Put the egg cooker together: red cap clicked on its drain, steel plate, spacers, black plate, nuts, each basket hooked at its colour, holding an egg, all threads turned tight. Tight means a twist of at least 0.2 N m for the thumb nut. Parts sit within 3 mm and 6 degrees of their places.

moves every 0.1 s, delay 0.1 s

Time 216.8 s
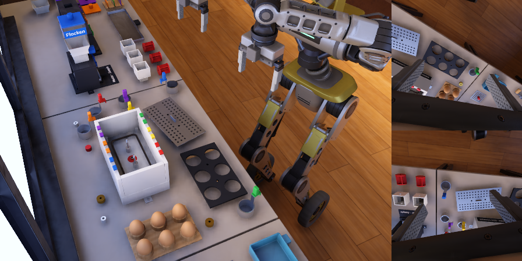C545 R498686570500600500568500427110e518642638 L545676478500600500568500427110e615634467

hold
B503500498
B512500494
B525500488
B537499482
B547499477
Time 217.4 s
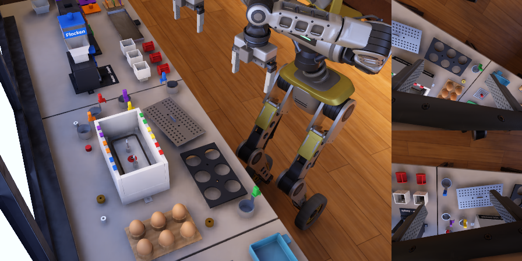C545 R493686568500600500567500425110e516642636 L538675475500600500567500425110e610634463

B555499473
B560499470
B563498469
R500500501 L499500501 B563498469
R500500501 B561498469
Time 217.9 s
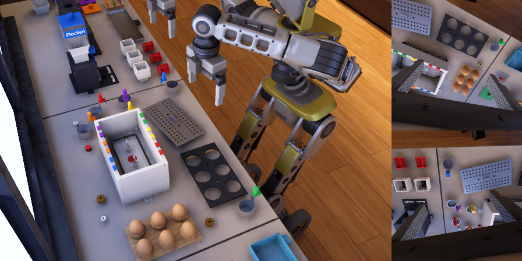C545 R470686561500600500558500419110e500642627 L504676463500600500558500419110e576634445

B556498471
B550499475
B541499480
B530499485
R501500500 L502499500 B518500491
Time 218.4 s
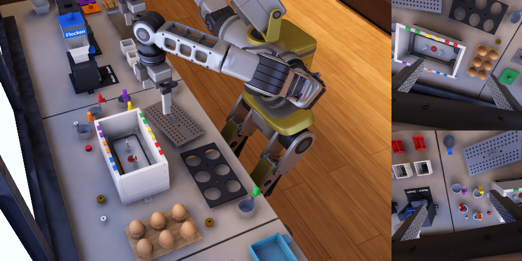C545 R448686557500600500550500413110e485642619 L473676456500600500550500413110e541634431

L502499500
hold
hold
hold
R499500500
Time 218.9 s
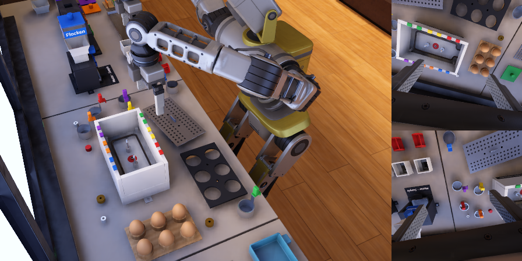C545 R447686557500600500549500413110e482642618 L471676456500600500549500413110e536634428

hold
hold
hold
L499504498500496500500
L498508495501491499491
L495516490502484498500
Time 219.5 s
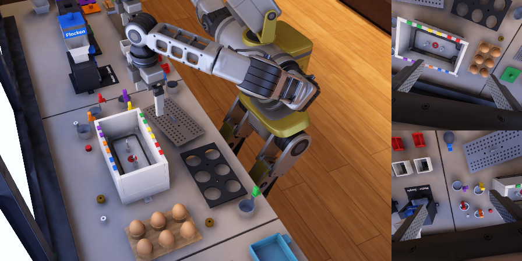C545 R447686557500600500549500413110e482642618 L470677455500600500553500415110e536635428

L493523485502476497490
L491529482503470497500
L490532481504467497491e496511493
L490533480504466498500
L489532480504466498491
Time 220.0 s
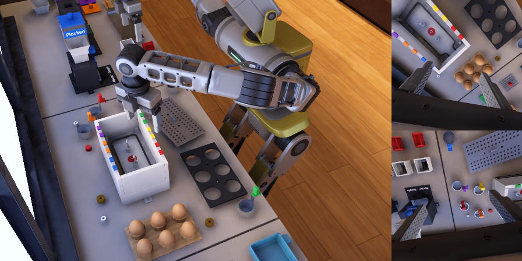C545 R446686556500600500549500413110e482642618 L466691446504600507588500452082e533640425

L489532480504466499500
L488533480504465500490
L488532480505465500500
L488532480505466501491e500512492
L488533480505466502500
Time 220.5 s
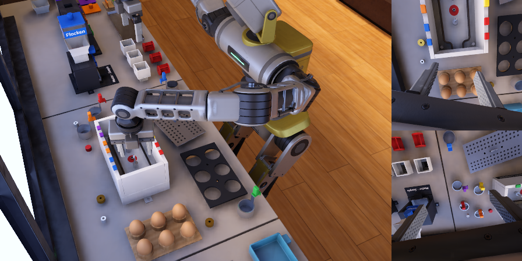C545 R446686556500600500549500413110e482642618 L459709435498599517599500516054e532648420

L488532479504466502491
L487532478504465502500e502519489
L487532479504466503492e502519489
L488531480503468504500e503518490
L489528481502470504495e502517492
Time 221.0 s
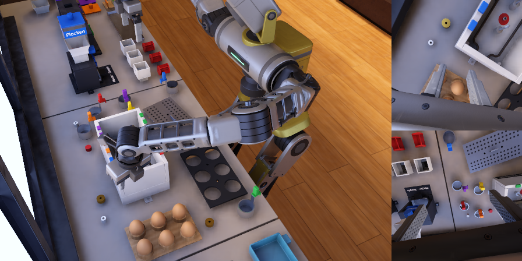C545 R446686556500600500549500413110e482642618 L452727424481597518569500573037e533657414

L491523484502475503500e501515494
L492517487501481503500e500511496
L495511492500487502500
L497507495500492501500
hold
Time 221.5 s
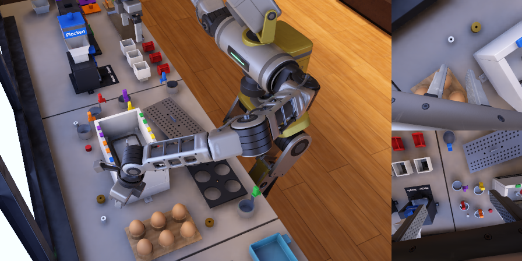C545 R446686556500600500549500413110e482642618 L448737417471595511537500593032e533664412

L500501499500499500500
hold
hold
R504495498
R509488495
R518478490
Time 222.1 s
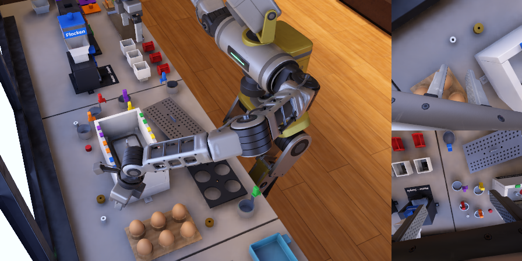C545 R447685556500600500549500413110e482642618 L448738416471595511535500594032e533664412

R525470486
R528466484
R528465484
R525469485
R521475488
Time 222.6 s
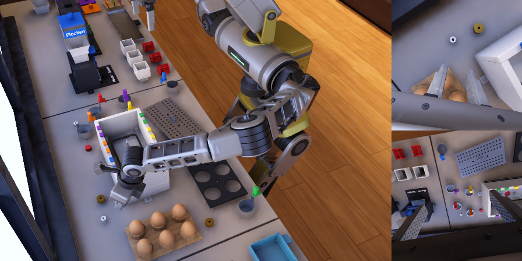C545 R460669549500600500549500413110e488632613 L448738416471595511535500594032e533664412

R514483492
R508490496
R503496498
hold
hold
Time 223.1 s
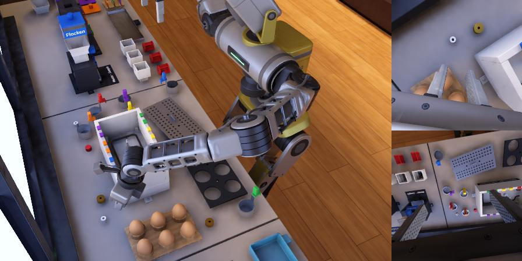C545 R467661545500600500549500413110e492627609 L448738416471595511535500593032e533664412

hold
R499500501
R498499503498502500500
R495499505497504500500
R492499508495506500500e504506510
R489499511493509499500e505509513
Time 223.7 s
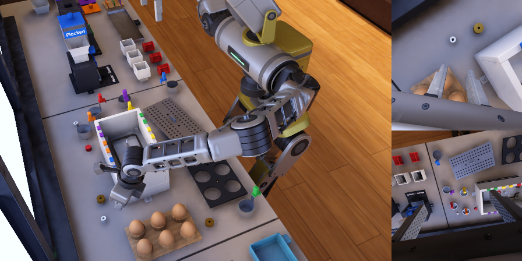C545 R465661546500600497546497411110e492628611 L448738416471595511535500593032e533664412

R487499514492511499500e504512516
R484499516491512499500e503516518
R482501518489513498500e503519520
R481503519487514497500e502523521
R480506520487514496500e501526521
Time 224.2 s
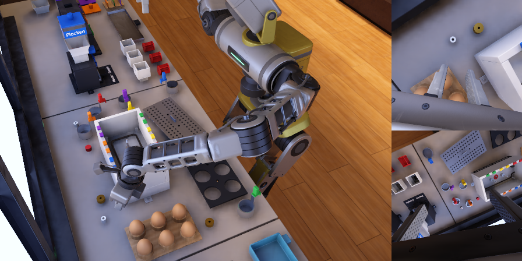C545 R457661555500598478525479405110e494635620 L448737416471595511535500593032e533664412

R478509521486515495500e499530520
R477513519485515494500e497534519
R476517516485515493500e494537517
R476521512485514491500e491539513
R476525506485512489500e488540509
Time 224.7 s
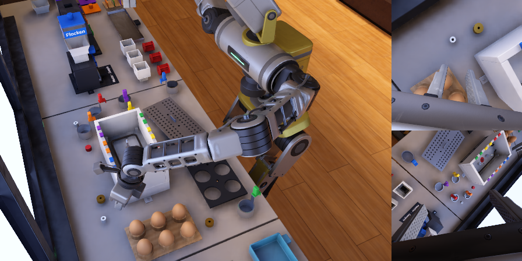C545 R445667565501587451494452413110e493653631 L448737416471595511535500593032e533664412

R476528499486510488500e484540504
R476531491487509488500e482540500
R478532482489507487500e477539494
R480532473491504487500e473537487
R483531465493502487500e471533482 Le501500500
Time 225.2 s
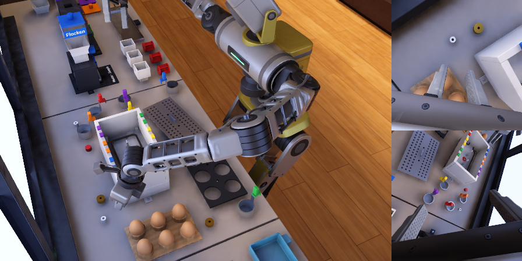C545 R432684560510571430467436430110e483675632 L448737416471595511535500594032e533664412

R487529458495501487500e469526477
R491525452498500488500e468519472
R494524450502499488500e469513469
R498521450506499488500e470507466
R501519452510501489500e472500465
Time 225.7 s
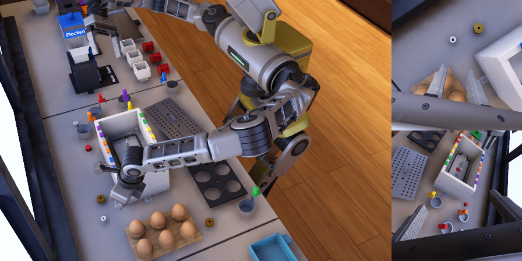C545 R426698536527564428452444432110e466689618 L448738416471595511535500594032e533664412

R503517456513502490500e475494465
R503515460515502492500e478492464
R503513465516503494500e480487464
R503511470518505497500e485481469
R502508475518507499500e488479470 Le500500500
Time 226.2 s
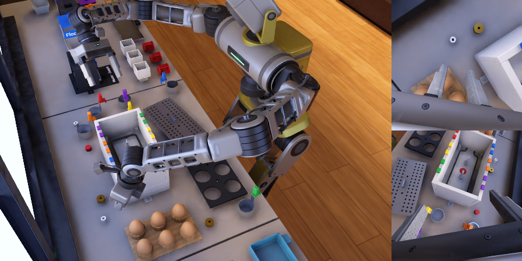C545 R427707513536576446442473423110e453686598 L448738416471595511535500594032e533664412

R500506479518507501500e491478471
R497505484517507503500e494477474
R496502487516507505500e496477475
R495500490514508506500e498480479
R494499493512508506500e500480483
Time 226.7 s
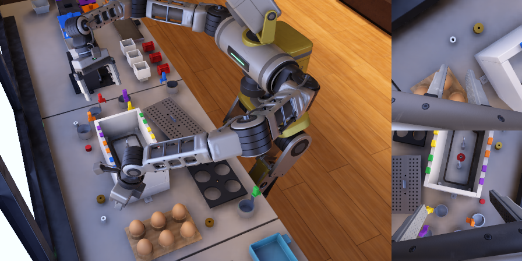C545 R427709503526592470432495426110e448673583 L448738416471595511535500594032e533664412

R494498496511507506500e501481484
R494497497509506505500e502482486
R494497498507505505500
R495497499506505504500
R497498499504503503500
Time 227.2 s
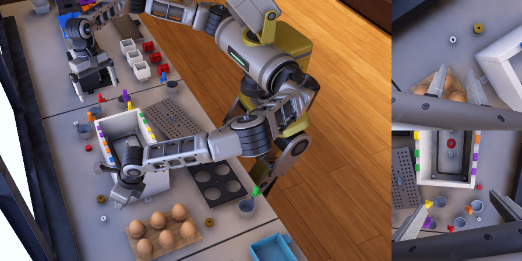C545 R423708502514598484424500435110e448664575 L448738416471595511535500593032e533664412

R498498500502501502500
hold
R500500500
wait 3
R496505497500500500490
R490511494500500500463
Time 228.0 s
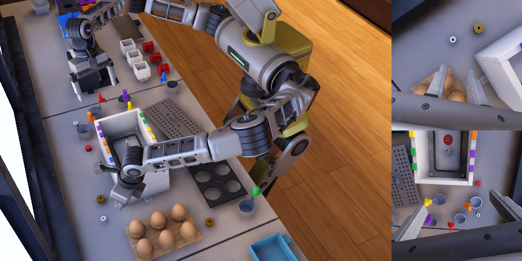C545 R423707501511598487423500436110e449662573 L448738416471595511535500593032e533664412

R481519490
R475526486500501500474
R472533484
R473538485500500501489
R479543488
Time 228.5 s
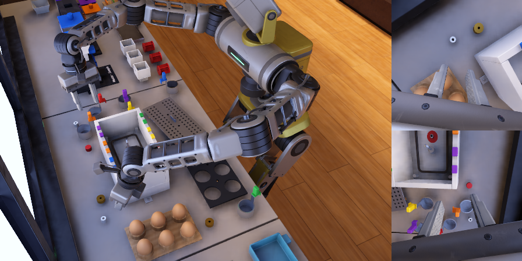C545 R412719495512598487422501437047e447669562 L448738416471595511535500594032e533664412

R486546492
R492548496
R497547499
R500541500
R500533500
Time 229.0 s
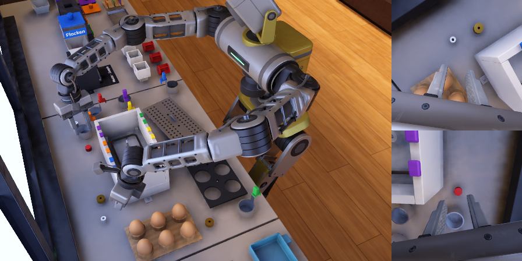C545 R405744492511599487423500437036e448682552 L448738416471595511535500594032e533664412

R500522500
R500513500
R500506500
hold
hold
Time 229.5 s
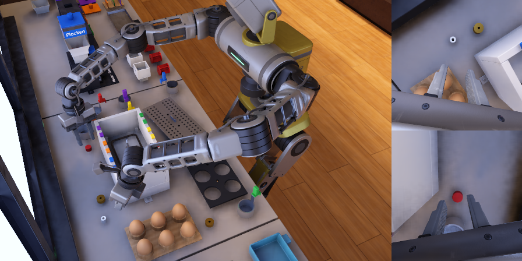C545 R405755492511599487422500437036e448688551 L448738416471595511535500593032e533664412

R500504499
R500509499
R500515499
R500518500
R500515500
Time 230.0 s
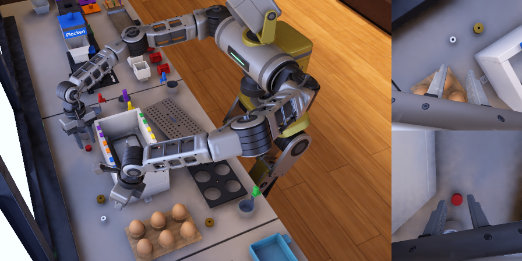C545 R405760491511599487423500437036e449690550 L448738416471595511535500594032e533664412

R500509500
R500504500
hold
hold
R500500500500500500464
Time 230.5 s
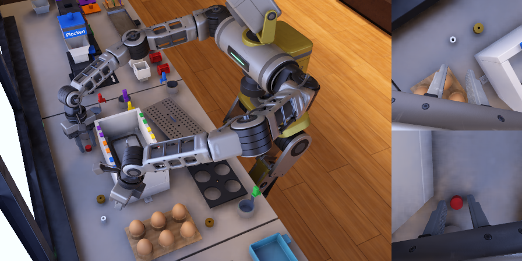C545 R405763492511599487423500437036e449692548 L448738416471595511535500594032e533664412

hold
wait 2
R500499500
R500493500
R500485500
R500471500e496480505
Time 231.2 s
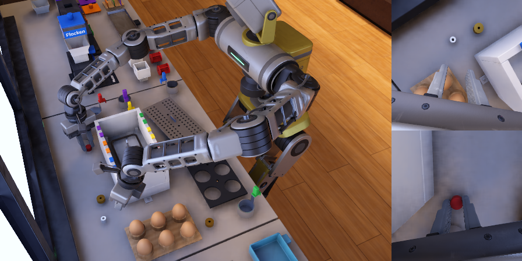C545 R405762492511599487422500437020e449692549 L448738416471595511535500594032e533664412

R500460500
R500453500
R503451499500500499500
R508451496500501499500
R515454493500503500500
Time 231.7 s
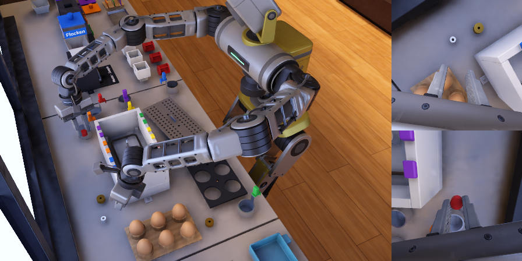C545 R406741491511598486422500437020e447679552 L448738416471595511535500594032e533664412

R526463488500505500500
R535473484500506499500
R541486480500507499500
R544496478500508500500
R545503478500508500500
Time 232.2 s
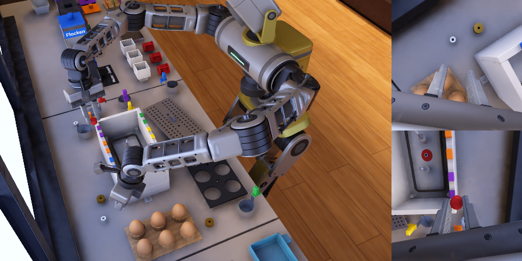C545 R421723484510598486417500445020e448669557 L448738416471595511535500593032e533664412

R544506479500508499500
R541508480500507499500e503495489
R536510482500506500500
R525519488500505500500
R515529493
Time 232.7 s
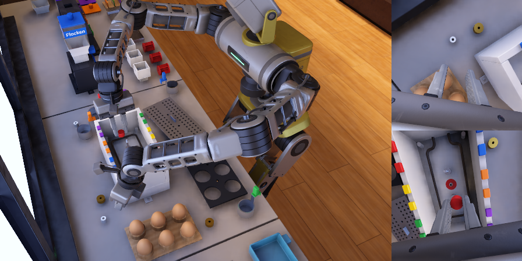C545 R444726473507599485410500456020e449666552 L448738416471595511535500593032e533664412

R506534497
R502531499
R500523500
R500514500500501500500
R499506500
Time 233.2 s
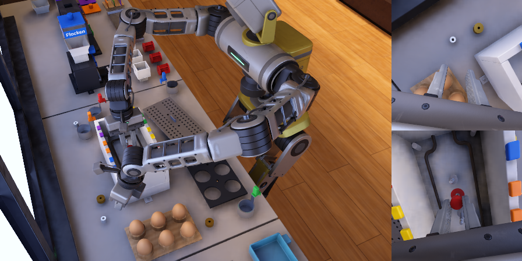C545 R448742471507599485409500458020e448674550 L448738416471595511535500593032e533664412

hold
hold
hold
R500503501
R501506502
R501509502
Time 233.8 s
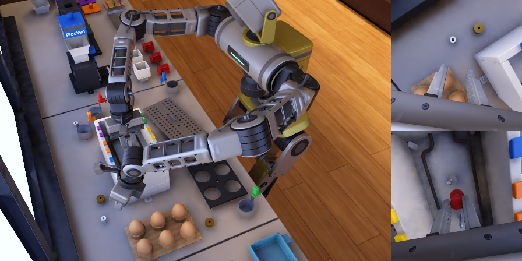C545 R448744471507599484409500459020e448675550 L448738416471595511535500594032e533664412

R500511500
R500511500
R500510500
R500508500
R500507500
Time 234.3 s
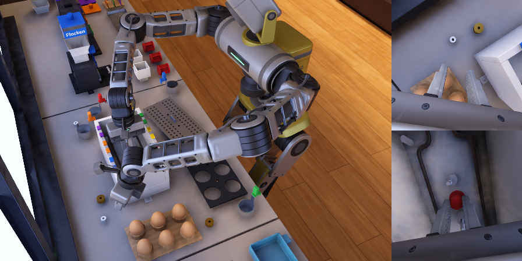C545 R448749471507599485409500459020e448677550 L448738416471595511535500594032e533664412

R500506500
R500505500
hold
hold
R500504500
R500507500
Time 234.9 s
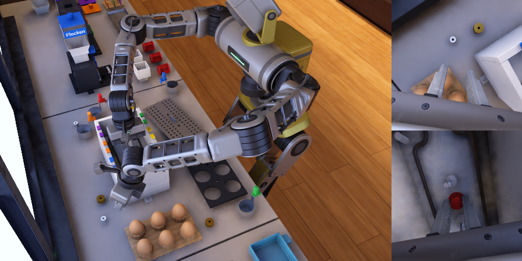C545 R448752471507599484409500459020e448679549 L448738416471595511535500594032e533664412

R500510500500499500500
R500514501
R500516501
R500517501
R500514501
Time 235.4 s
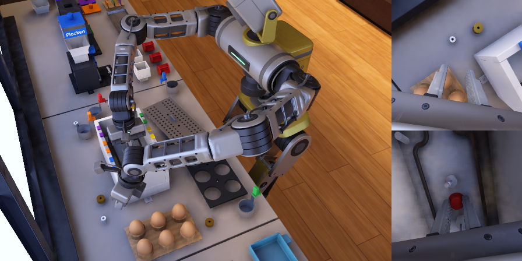C545 R448752471507598483409500459020e448679549 L448737417471595511535500593032e533664412

R500509501
R500505501
R500502501
hold
hold
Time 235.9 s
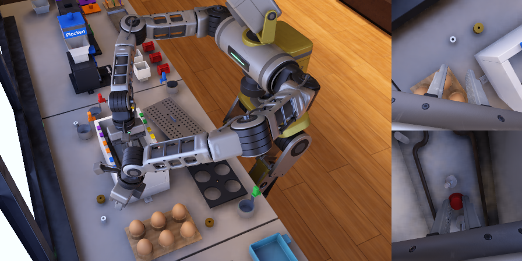C545 R448752471507598484409500458020e448679549 L448738416471595511535500594032e533664412

R500501501501500500511
hold
R500501500
hold
R500496500
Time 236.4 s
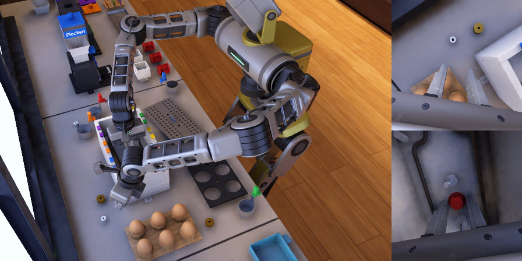C545 R448753471507599485409500458031e448679549 L448737416471595511535500593032e533664412

R500488500
R501475501e500485503
R502461504e500477508
R505454509500499500500e500474514
R511453517501498500500e501472518
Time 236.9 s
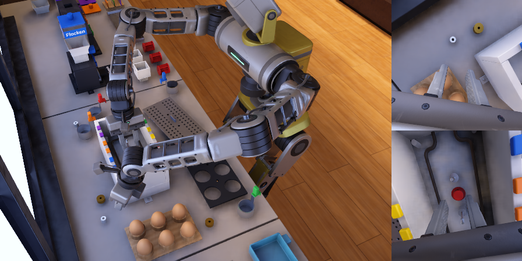C545 R448739472507599484409500458031e448673551 L448737416471595511535500594032e533664412

R516461528503497501497e501475524
R522472537504496502500
R526486543504496502500
R527498546504495502500
R527506548504495501496
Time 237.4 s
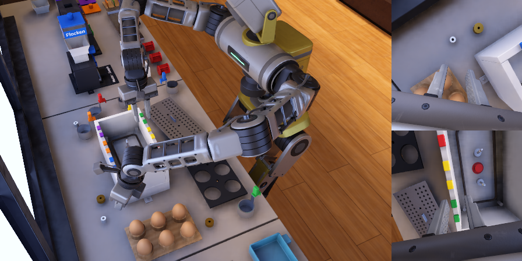C545 R460724491504599490412499453028e449661566 L448737416471595511535500593032e533664412

R528509547504495501500
R528513546504495502500e504500529
R527517545504495502500e504502528
R524524541504495502500e503506521
R520534534503496502500
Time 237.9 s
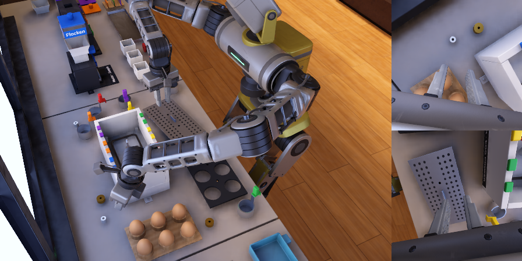C545 R474731516501600496417499444024e450661583 L448737416471595511535500593032e533664412

R515539525503498501497
R509538514502499500500
R504531506
R501521502
R500511501
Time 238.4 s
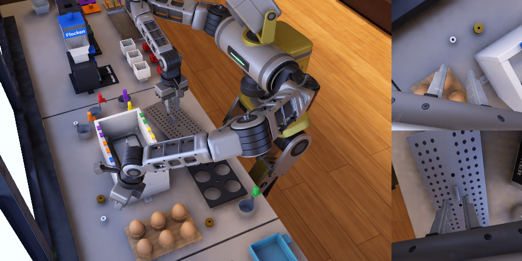C545 R480749525500600500419500442021e449670586 L448738416471595511535500594032e533664412

R500504500
hold
hold
R499505499
R499511499500499500500
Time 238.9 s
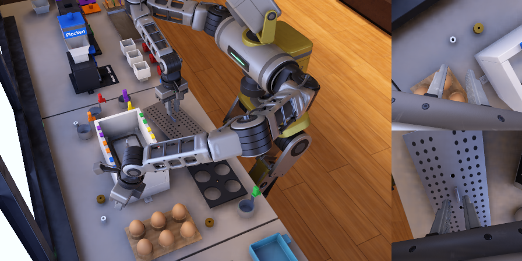C545 R480751525500600500419500442021e449672585 L448738416471595511535500594032e533664412

R499516499
R500519500
R500516500
R500510500
R500505500
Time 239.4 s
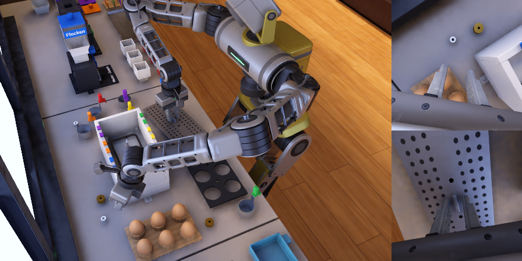C545 R480759525500600500419500441021e448677583 L448738416471595511535500594032e533664412

hold
hold
R500499500500500500479
hold
hold
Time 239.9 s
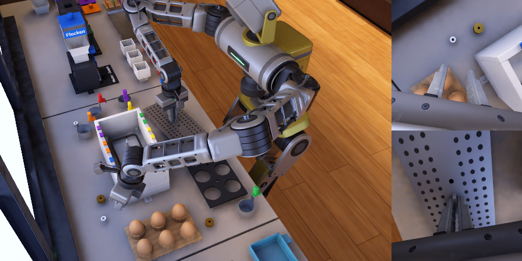C545 R480760525500600500419500441005e448677583 L448738416471595511535500593032e533664412

hold
R500499500
R500492500e501493500
R500483500e501486504
R500468499
R499455498
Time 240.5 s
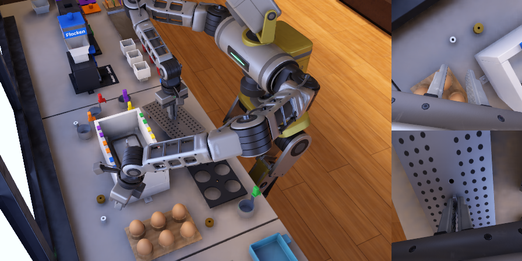C545 R480755525500600500419500441005e448675584 L448737416471595511535500594032e533664412

R496449493500501500500
R493450488500502500500
R488454479500502500500e505474491
R483460471500503500500
R479469464500504500500
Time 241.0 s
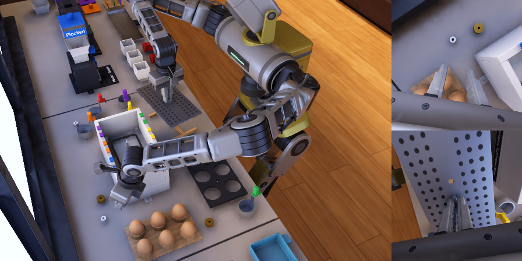C545 R476729518500600500418500443005e451661585 L448738416471595511535500594032e533664412

R476479459500504500500
R474488456500505500500
R473494455499505501500
R473497454499505501500e501500461
R473498454499505500500e503501459
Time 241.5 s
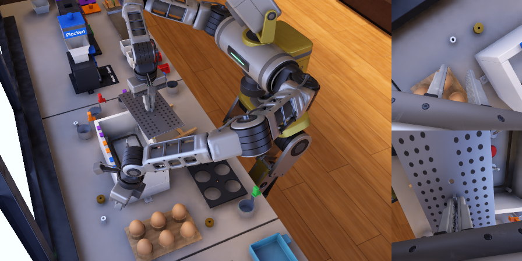C545 R462721495500600500413500451005e450657568 L448738416471595511535500594032e533664412

R474499456500505500500
R475500459500505501500
R479504466499504501500
R485509475499502501500
R491511487500501501500
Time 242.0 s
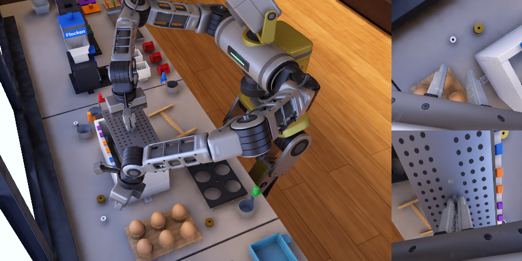C545 R449722473501600500409501458005e452660546 L448738416471595511535500594032e533664412

R496510496
R499506500
R500502500
hold
hold
R500505501
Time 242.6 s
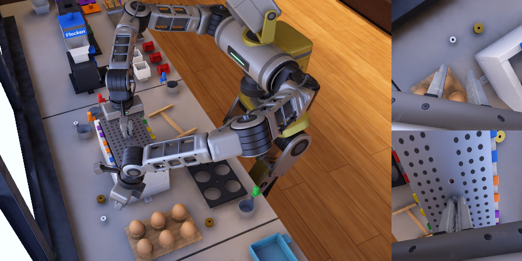C545 R448725471500600500409500458005e453663542 L448738416471595511535500593032e533664412

R500511501
R500518501
R500522500
R500521500
R500517500
